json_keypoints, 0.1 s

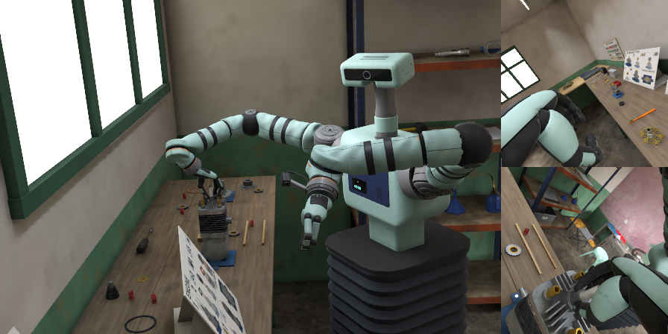R 380 -484 239, 0 -1 -100, -98 17 0, 12, tips 9 29 102, 21 50 104, 3 57 104. L 549 401 414, 41 11 -91, -44 -85 -30, 13, tips 14 -21 91, 14 -57 91, 6 -36 62. Base. Camera 1076 1280 886, -42 -86 -28, -89 45 -7
{"right": {"points": [380.5, -482.7, 359.0, 395.9, -486.5, 239.1, 364.8, -480.9, 239.0], "thumb": [9.1, 29.4, 102.0], "index": [20.9, 50.5, 103.9], "middle": [3.3, 56.8, 104.5]}, "left": {"points": [500.5, 387.4, 522.7, 542.2, 386.8, 408.9, 556.4, 414.5, 418.7], "thumb": [14.2, -21.5, 90.9], "index": [14.2, -57.2, 91.5], "middle": [5.6, -36.1, 62.1]}, "base": [0.0, 0.0, 0.000]}

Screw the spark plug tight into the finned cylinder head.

{"right": {"points": [380.4, -478.2, 358.2, 390.1, -479.6, 238.2, 370.4, -476.5, 238.3], "thumb": [10.2, 32.9, 101.0], "index": [20.5, 49.5, 103.4], "middle": [3.9, 55.4, 104.0]}, "left": {"points": [501.0, 389.1, 522.1, 542.5, 388.2, 408.3, 556.8, 416.1, 418.1], "thumb": [14.1, -21.5, 90.9], "index": [14.2, -57.6, 91.6], "middle": [5.6, -36.4, 61.8]}, "base": [0.0, 0.2, 0.000]}
